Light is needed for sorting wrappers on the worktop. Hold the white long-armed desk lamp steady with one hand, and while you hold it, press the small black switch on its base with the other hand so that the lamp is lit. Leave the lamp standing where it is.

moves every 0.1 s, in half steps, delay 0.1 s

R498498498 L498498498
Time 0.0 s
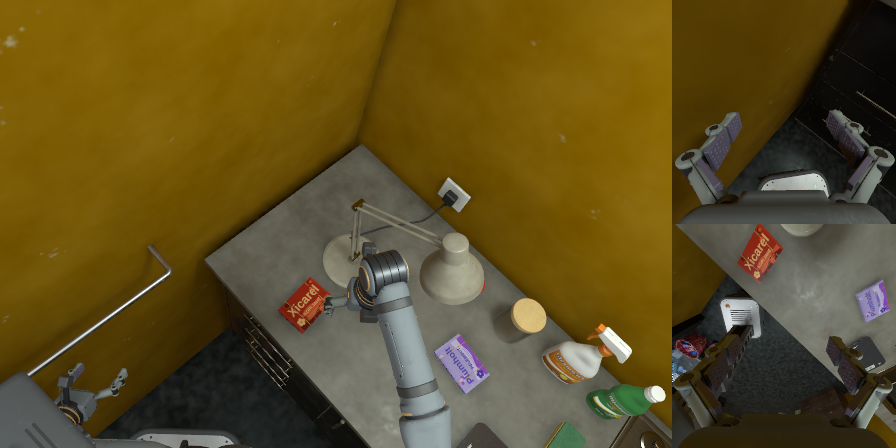C562 R544741322500600500600500499106e562705246 L398844309521554581597479488106e389775192

R498492498e500496500 L498494498
R498480498e500484500 L498482498e500484500
R498464498e500468500 L498466498e500466500
R498446498e497442496 L498448498e502452500
R498430498e491416494 L498432498e504440497
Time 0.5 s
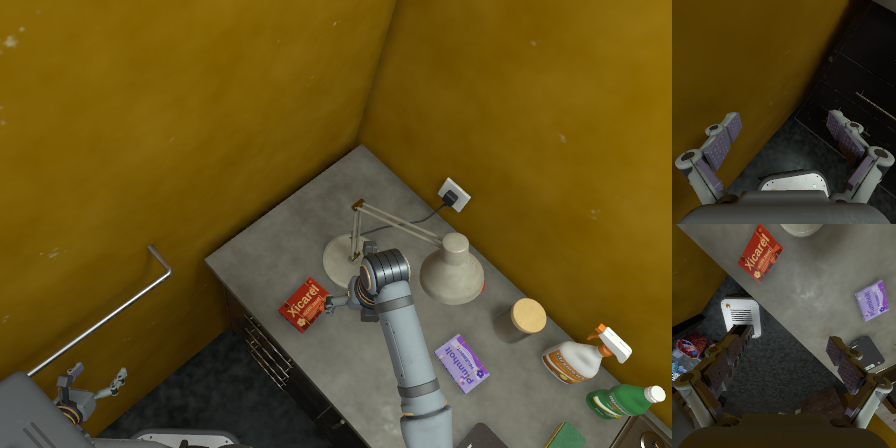C562 R544739322500600500600500499106e562703246 L398842309521554581597480488106e389773192

R498426498e491412494 L500428498e505436497
R498430498e495426497 L500432498e504438497
R495436497e500438500 L500438498e502440500
R498438498e500442500 L498440498e500440500
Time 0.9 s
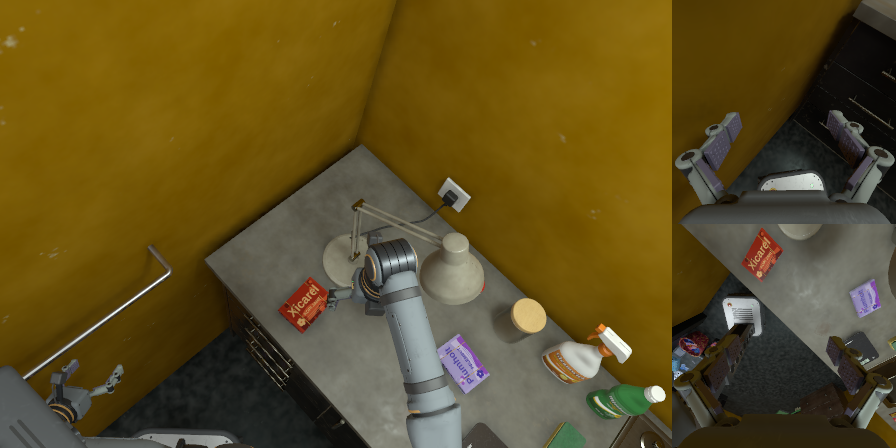C562 R544727322500600500600500499106e561688245 L398831309521554581597480488106e389762191

R498440498e500444500 L498440500e500442500
R498442498e500446500 L498442498e498444500
R496450499e507464505 L498452498e498448502
R496464499e510486508 L498466498e497458505
